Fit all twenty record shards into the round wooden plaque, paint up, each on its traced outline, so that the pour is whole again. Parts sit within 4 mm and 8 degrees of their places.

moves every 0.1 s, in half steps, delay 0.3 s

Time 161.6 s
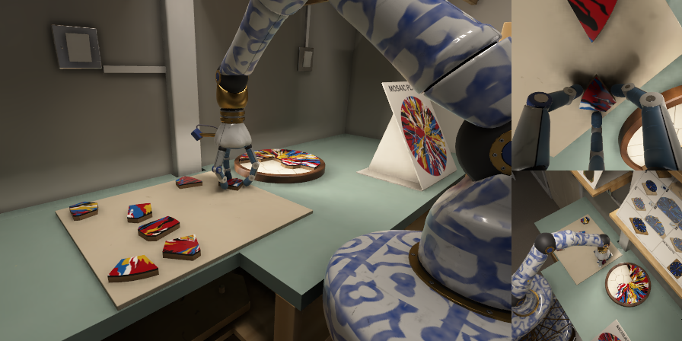C519 R486568427500600500557500582046t500470647i527515647m473515647e524462369

Rt500502499i498499499m501499499
Rt500504498i494496498m506497498
Rt500506497i492495497m508495497
hold
R500496500
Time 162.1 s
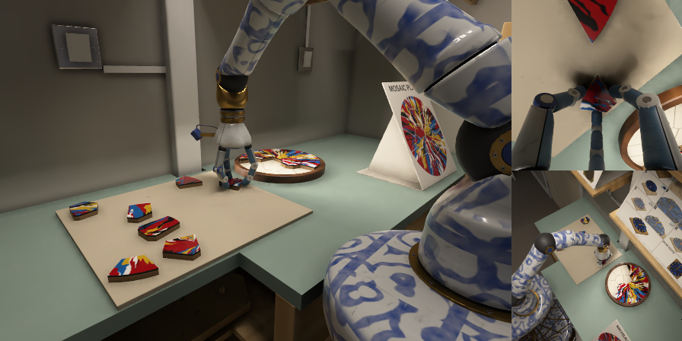C519 R486567427500600500557500582041t500473647i525515647m474515647e524462369

R500484500i493495497
R502472501m507496497
R509472504500494500500
R520476510500484500500
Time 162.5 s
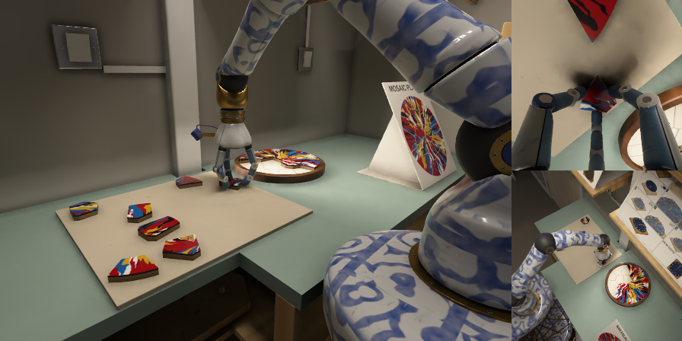C519 R486567427500600500557500582039t500474646i524515647m475514647e524462368

R543478520500470500500
R566478532498454499500
R583482543498440499500
R597490548500430500500
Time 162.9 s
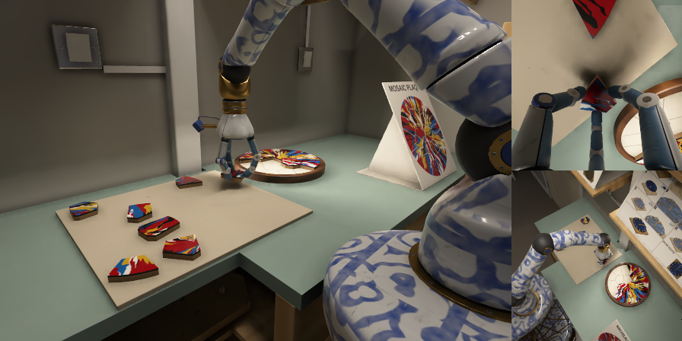C519 R489561429500600500550500587039t500473646i525514647m475514646e529458369

R603496550500426500500
R603500550501426498500
R594504549501430498500
R586506542500436500500
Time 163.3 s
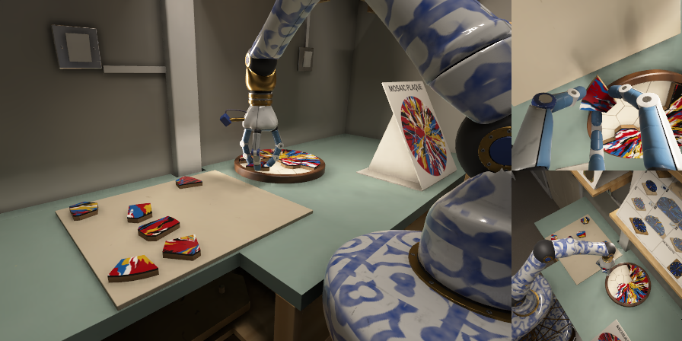C519 R509558439500600500504500600039t500473646i525514647m475514646e541456375

R567508534500450500500
R545508524501468498500
R523506513501484498500
R508502503
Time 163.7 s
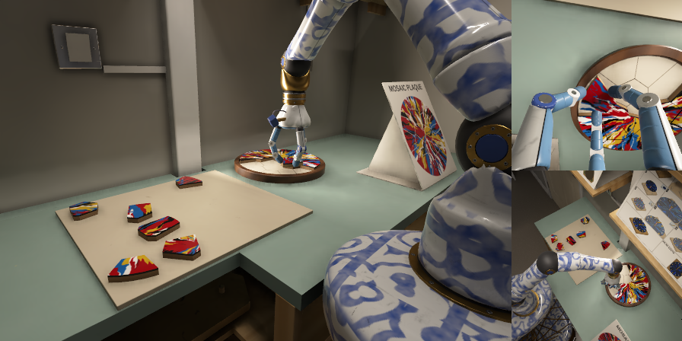C519 R529559449500600500455500589039t500473646i525514647m475514646e551456382

hold
hold
R500500500500500500500
hold
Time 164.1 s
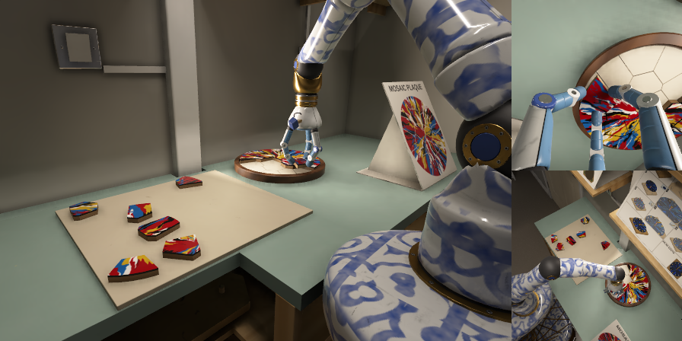C519 R533560451500600500445500584039t500473646i525514647m475514646e553457383

R501502498
R501506498499498502500
R503510500498498503500
R502510501
R502506501
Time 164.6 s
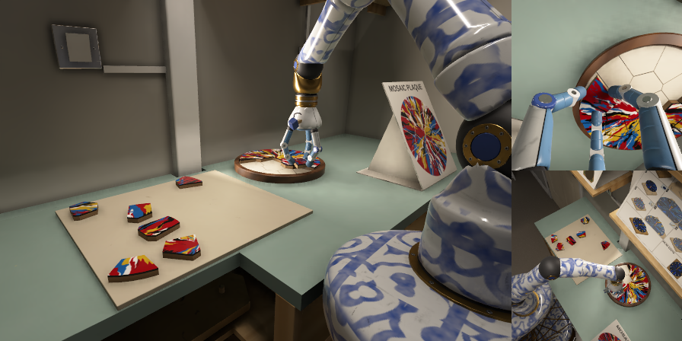C519 R533561451500600500445500583039t500473646i525514647m475514646e553457383

R504502505
hold
hold
hold
